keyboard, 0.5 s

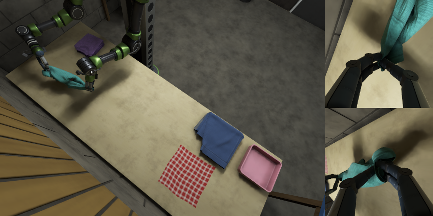R -702 971 623, 23 77 -60, -69 56 46, 0, tips 0 -11 145, 12 3 146, -12 6 147. L -406 992 493, -24 89 -40, 7 42 90, 0, tips 0 10 144, 12 -2 146, -12 -2 147. Base. Camera 1113, 8 93 35, 100 -8 0

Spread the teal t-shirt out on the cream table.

R> f16 w8 L> d38 r17 s20 k8 e5 j1
